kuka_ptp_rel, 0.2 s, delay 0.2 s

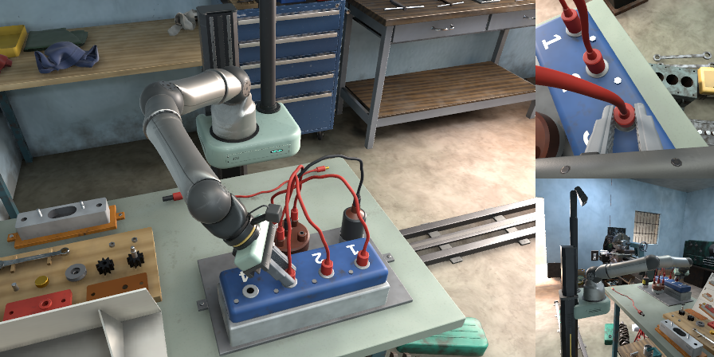R joints 44 70 71 61 -28 62 -64, 744 -57 145, 27 58 -77, 91 -42 0, 21. Torso joints 526. Base. Camera 1272 -255 819, -76 23 -61, 29 96 -1

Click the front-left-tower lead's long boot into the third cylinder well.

PTP_REL {A1 0.01, A2 0.07, A3 -0.01, A4 0.10, A5 -0.07, A6 -0.30, A7 -0.07}
GRIP(31.3)
